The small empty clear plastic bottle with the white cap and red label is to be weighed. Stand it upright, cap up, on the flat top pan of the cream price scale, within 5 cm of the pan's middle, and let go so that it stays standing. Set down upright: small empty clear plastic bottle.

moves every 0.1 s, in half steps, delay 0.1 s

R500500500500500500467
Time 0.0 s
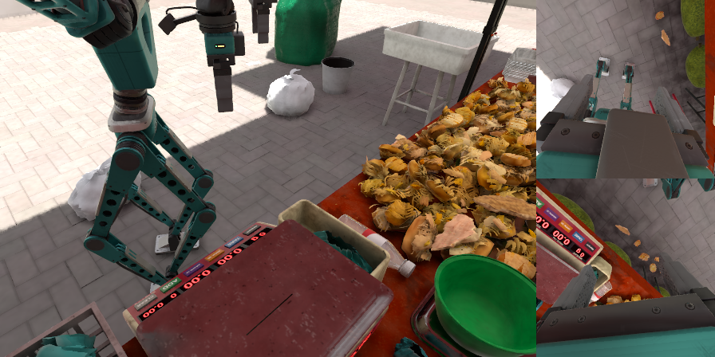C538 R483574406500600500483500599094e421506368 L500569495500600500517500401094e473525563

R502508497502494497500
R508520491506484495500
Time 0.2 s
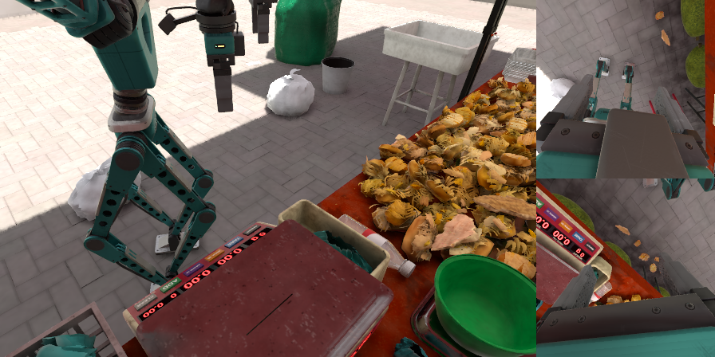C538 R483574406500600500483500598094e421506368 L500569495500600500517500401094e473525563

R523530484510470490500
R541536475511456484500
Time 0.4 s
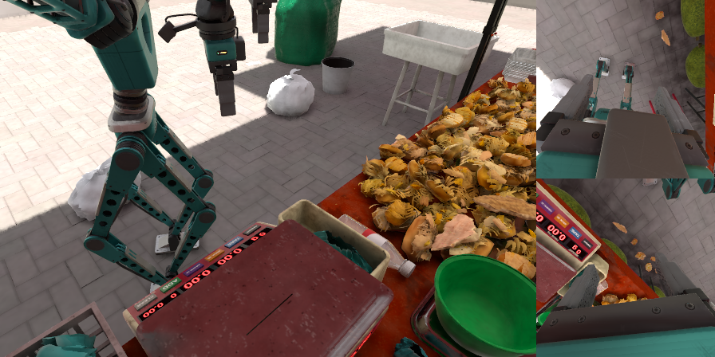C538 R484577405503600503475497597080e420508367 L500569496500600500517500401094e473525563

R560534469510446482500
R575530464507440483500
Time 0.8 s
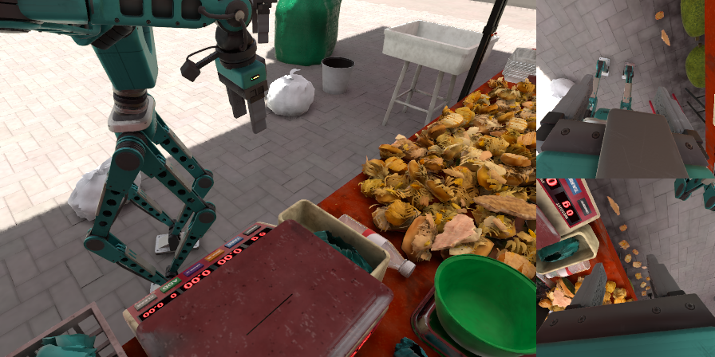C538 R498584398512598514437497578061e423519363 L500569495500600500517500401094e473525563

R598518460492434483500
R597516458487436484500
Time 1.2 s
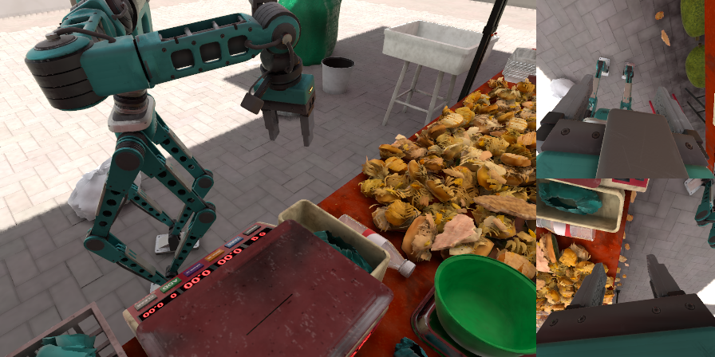C538 R519588388517597515408510538061e438543361 L500569495500600500517500401094e473525563

R594510463468442493500
R587510462466444496500
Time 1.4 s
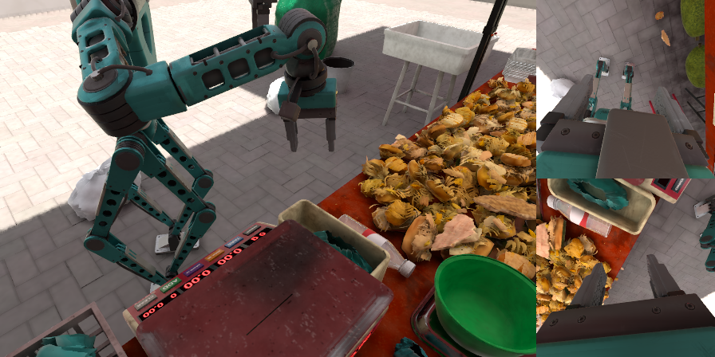C538 R530590384517598509403516516061e448556365 L500569495500600500517500401094e473525563

R585510461464444499500
R584510459461444504500
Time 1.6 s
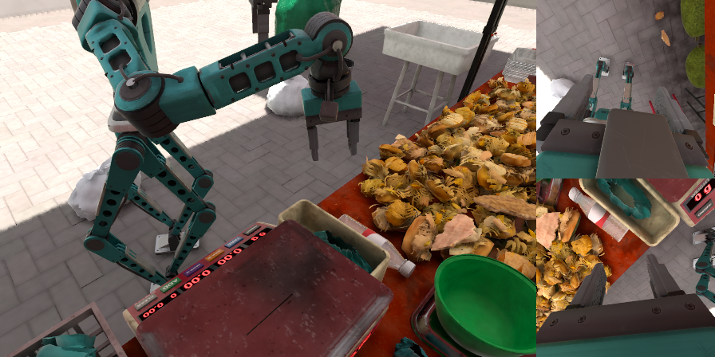C538 R537591381517599503401517498061e458560371 L500569495500600500517500401094e473525563

R580510461457444509500
R575510462457446514500
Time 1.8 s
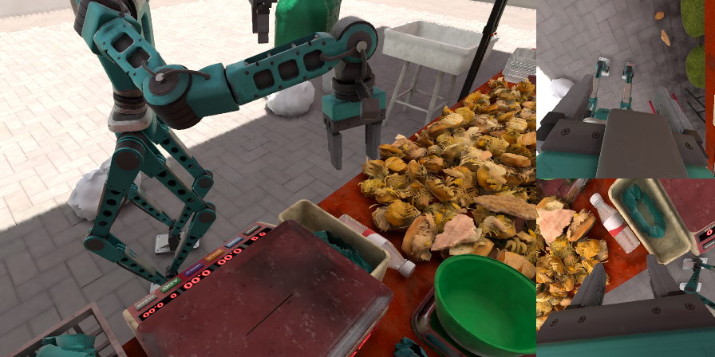C538 R548593376515598489405511470061e467560378 L500569495500600500517500401094e473525563

R564512464457450517500
R553514469459456520500
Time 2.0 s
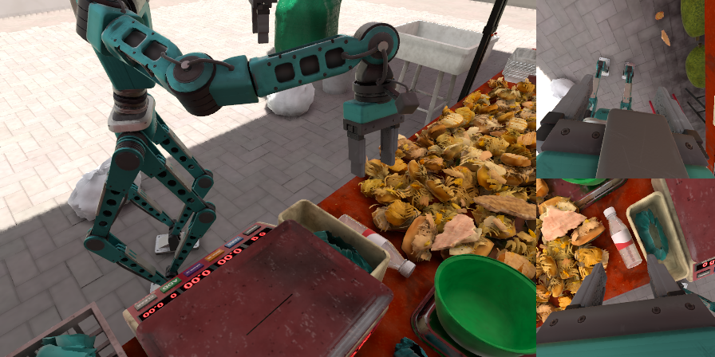C538 R556594372512597477413499450061e475558385 L500569495500600500517500401094e473525563

R536514476466466521500
R519510484479476517500
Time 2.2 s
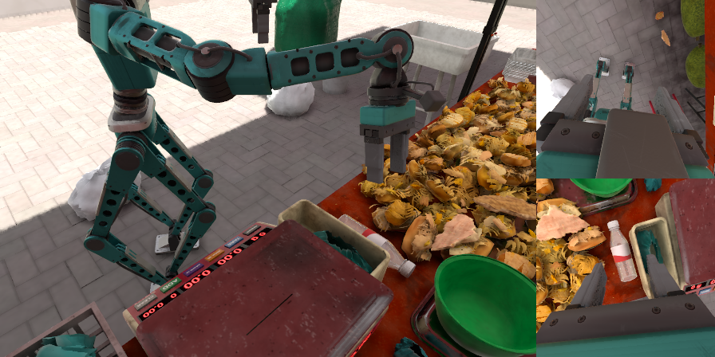C538 R561596369509593465423484438061e482555393 L500569495500600500517500401094e473525563

R505508489488486511500
hold
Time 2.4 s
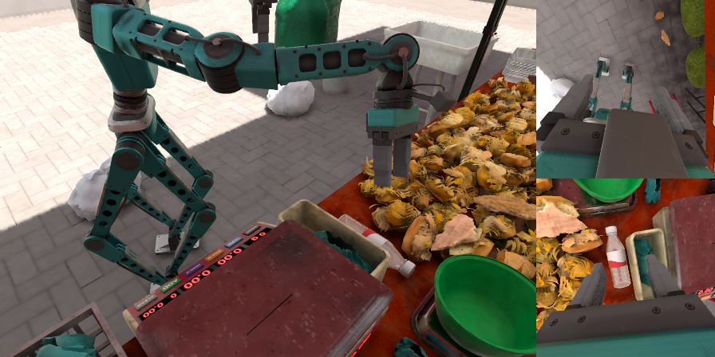C538 R562597368507592460428477434061e485553398 L500569496500600500517500401094e473525563

hold
hold
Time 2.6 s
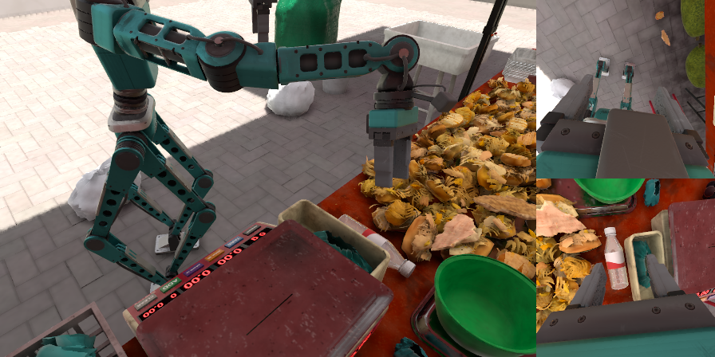C538 R562597367506591458430474433061e486553399 L500569495500600500517500401094e473525563

R500502500 L500502500
R500510500e500508500 L500508500e500510500
R500522500e500522500 L500522500e500522500
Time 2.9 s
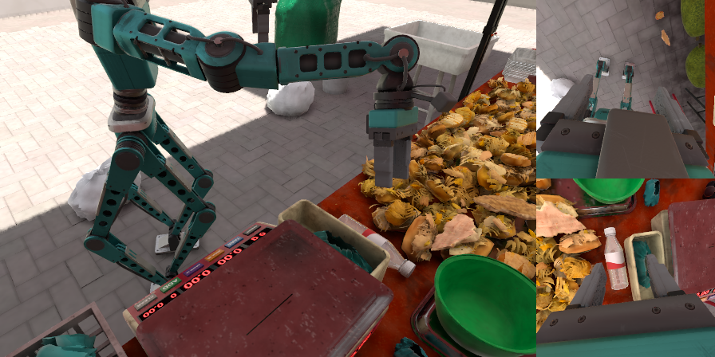C538 R562597367506591458430474433061e486553399 L500569495500600500517500401094e473525563

R500536500e500534500 L500536500e500534500
R500546500e500540500 L500548500e502542501
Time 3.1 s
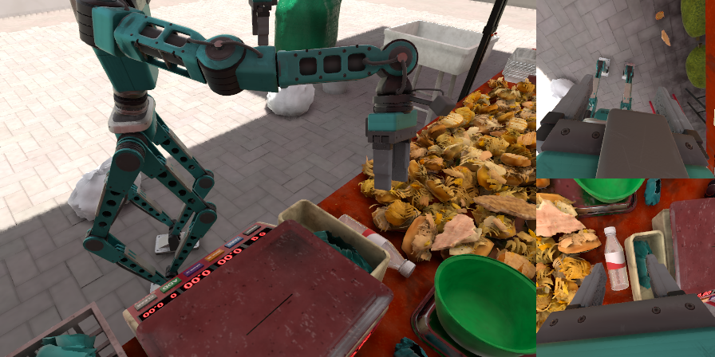C538 R562599367506591458430474433061e486555399 L500570495500600500517500401094e473527563

R500544500e500540500 L500544500e500540500
R500542500e500540500 L500542500e500540500
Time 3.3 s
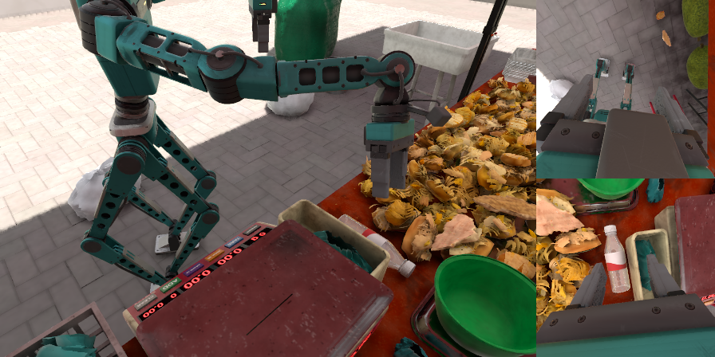C538 R562605367506591458430474434061e486560399 L500576495500600500517500401094e473532563

R500536500e500536500 L500536500e500538500
R500532500e500534500 L500532500e500534500
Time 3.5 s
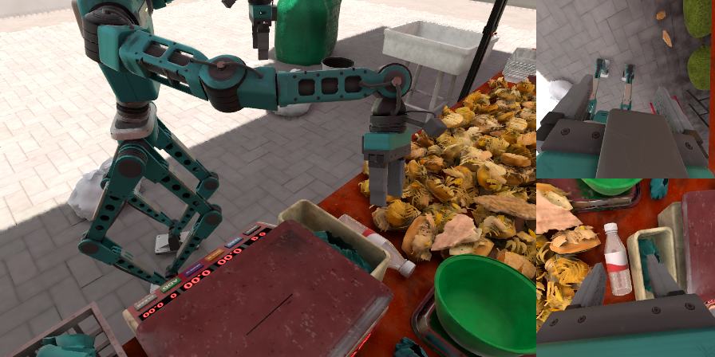C538 R562609367506591458430474434061e486564399 L500580495500600500517500401094e473536563

R500534500e500534500 L500534500e500534500
R500534500e500534500 L500534500e500534500
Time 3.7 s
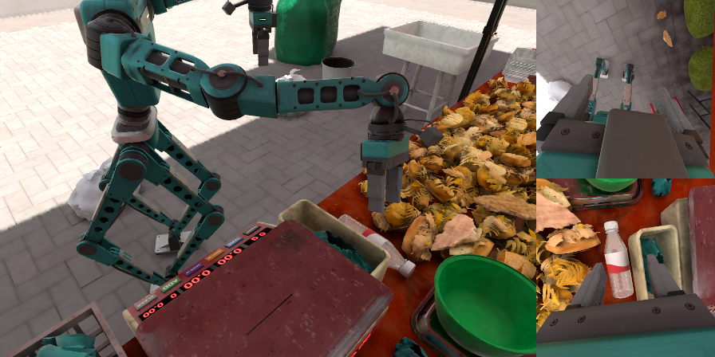C538 R562613367506591458430474434061e486568399 L500584495500600500517500401094e473540563

R500534500e500534500 L500534500e500534500
R500532500e500534500 L500532500e500534500
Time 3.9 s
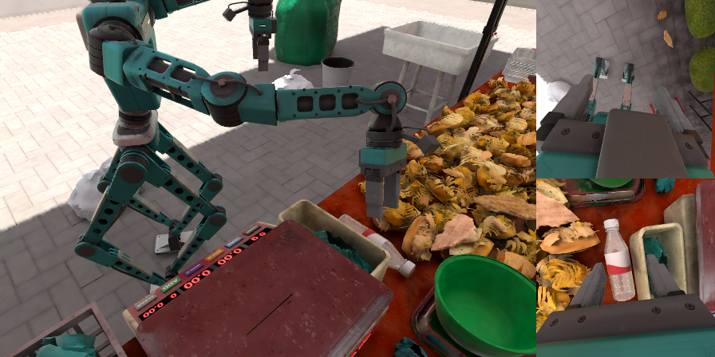C538 R562617367506591458430474434061e486572399 L500589495500600500517500401094e473544563

R500532500e500534500 L500532500e498534499
R500536500e500536500 L500536500e498536499
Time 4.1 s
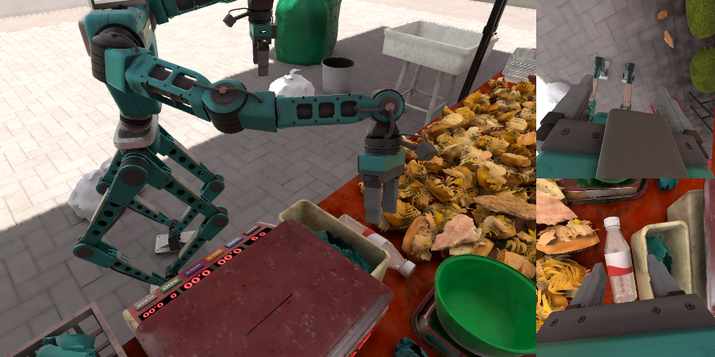C538 R562621367506591458430474434061e486576399 L500592495500600500517500401094e473548563

R500532500e500536500 L500532500e498534499
R500520500e500526500 L500520500e499526497
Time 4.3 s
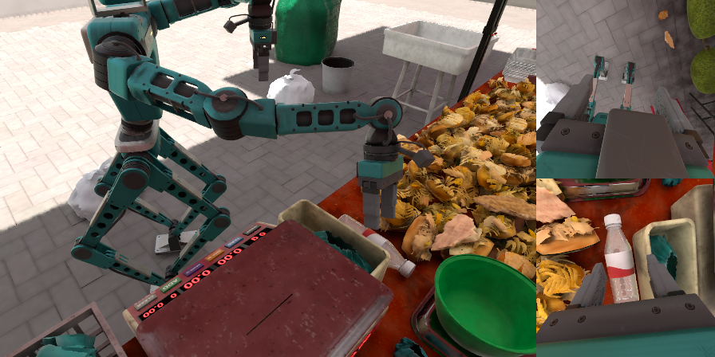C538 R562625367506591458430474434061e486580399 L500596496500600500517500401094e473552563

hold
R500498500
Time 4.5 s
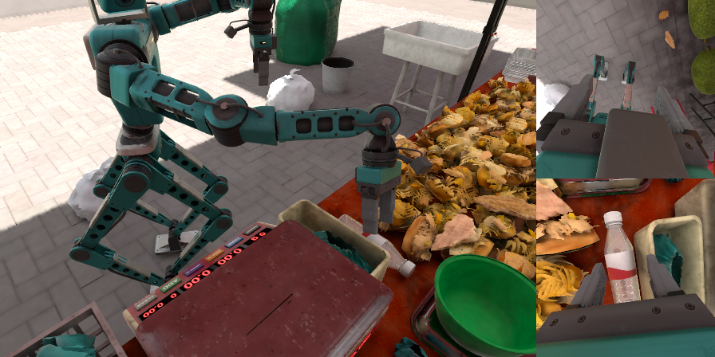C538 R562628367506591458430474434061e486583399 L500599496500600500517500401094e473555563

hold
hold
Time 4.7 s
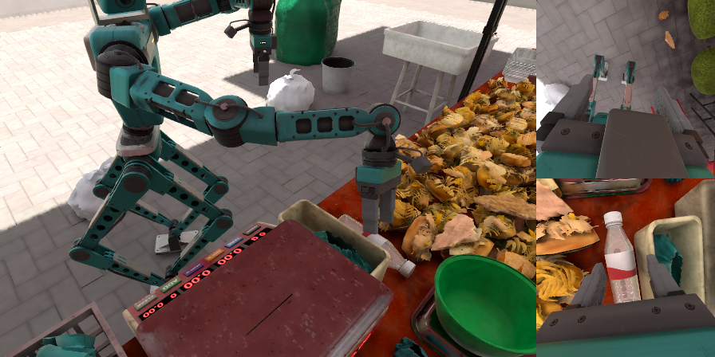C538 R562627367506591458430474434061e486583399 L500598496500600500517500401094e473555563

hold
R504516501
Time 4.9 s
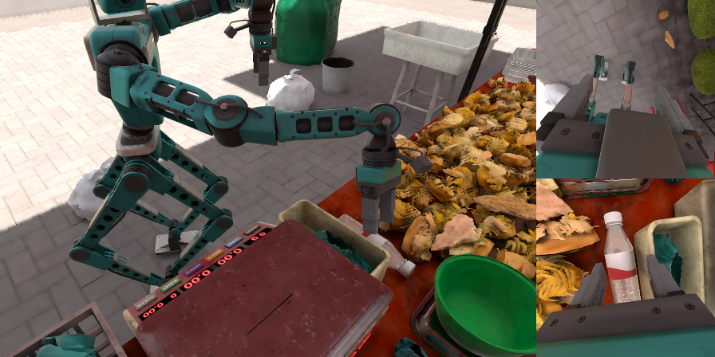C538 R562627367506591458430474434061e486583399 L500599496500600500517500401094e473555563

R509530501498500499500
R510540500497500498500
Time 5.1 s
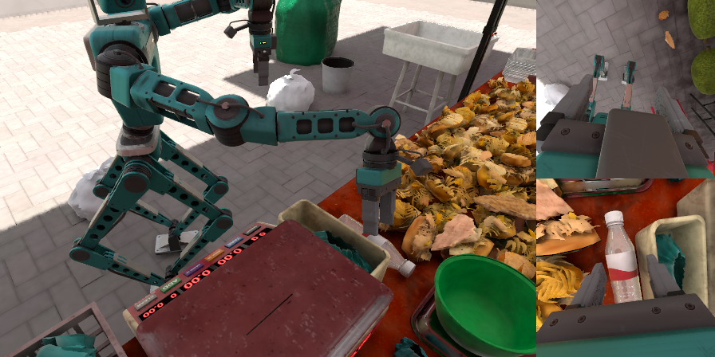C538 R563628367506591458430474434061e486583400 L500599496500600500517500401094e473555563

R509544497497500498500
R506540495497500498500
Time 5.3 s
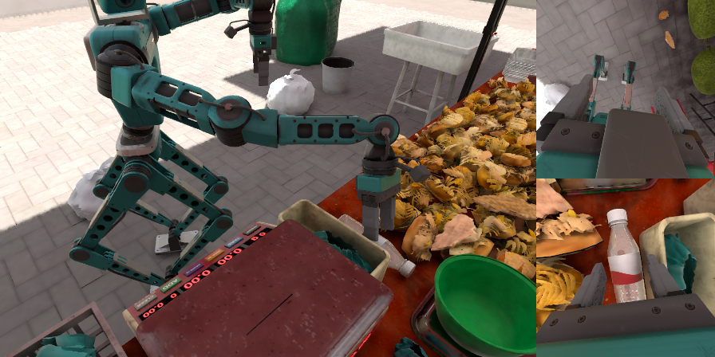C538 R564634367507590457430474434061e487584402 L500599496500600500517500401094e473555563

R502532494
R498526492
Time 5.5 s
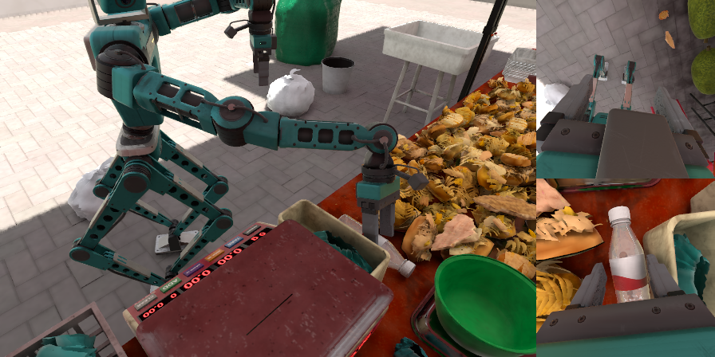C538 R564638367508590456429474434061e488586404 L500599496500600500517500401094e473555563

R500522493
R501516496
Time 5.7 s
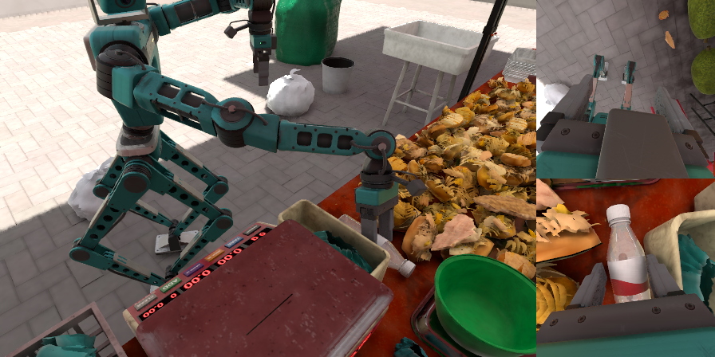C538 R564641366508590456429474434061e488587404 L500599496500600500517500401094e473555563

R499512497
R499508497
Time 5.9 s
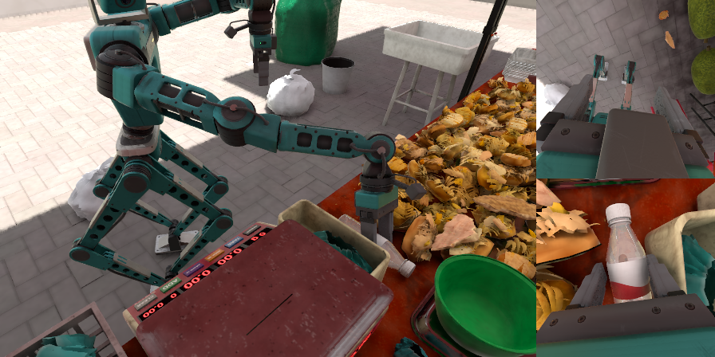C538 R564642365508590456429474434061e488587405 L500599496500600500517500401094e473555563

hold
hold
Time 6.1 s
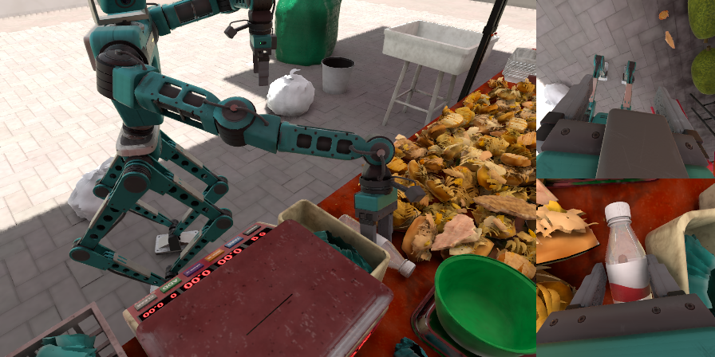C538 R564643365508590456429474434061e489587406 L500599496500600500517500401094e473555563

R500500500501500498490
R500500500
